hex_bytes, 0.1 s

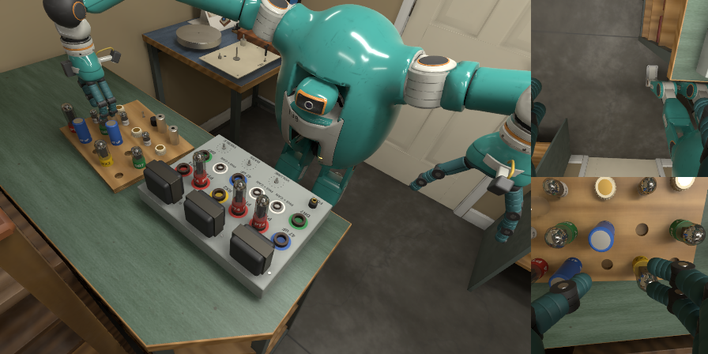R -372 489 658, 1 100 -1, 74 -2 -67, 47, tips 0 -33 145, 12 32 146, -12 31 146. L 376 377 319, 0 100 0, -79 0 61, 126, tips 0 75 145, 12 -74 147, -12 -74 147. Base. Camera 650, 8 73 68, 99 -11 0

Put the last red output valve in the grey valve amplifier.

7B06DF8287FA7FC811A00800800800800800800800800800800800800800800800000800800800800800800800800800800800800
